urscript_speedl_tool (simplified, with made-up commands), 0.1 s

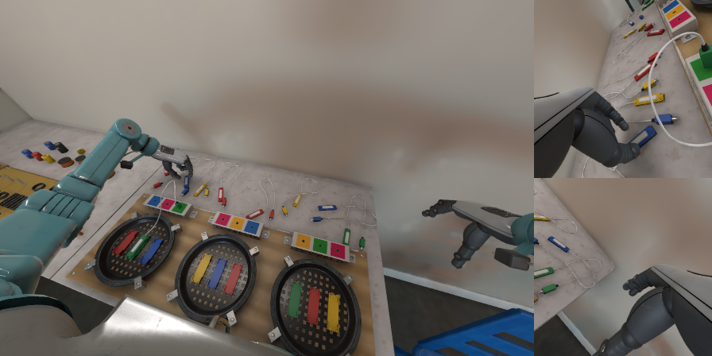R 400 389 175, 0 100 0, 10 0 99, 96, tips 15 -12 123, 21 106 124, 4 106 125. L -317 498 462, 0 100 0, -97 0 -23, 13, tips 15 -27 124, 15 -67 125, 6 -43 74. Base. Head 16 48. Camera 523, 0 74 67, 100 0 0

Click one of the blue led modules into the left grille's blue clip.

right: speedl(in_tool([0.000, 0.000, 0.000, 0.00, 0.00, 0.00]), a=5)
right: rq_move(0)
right: set_thumb([0.000, 0.000, 0.000])
right: set_index([0.000, 0.000, 0.000])
right: set_middle([0.000, 0.000, 0.000])
left: speedl(in_tool([0.000, -0.003, 0.029, 0.00, 0.00, -0.05]), a=5)
left: rq_move(220)
left: set_thumb([0.000, 0.000, 0.000])
left: set_index([0.000, 0.000, 0.000])
left: set_middle([0.000, 0.000, 0.000])
set_base([0.000, 0.000, 0.00])
set_head([0.00, 0.00])
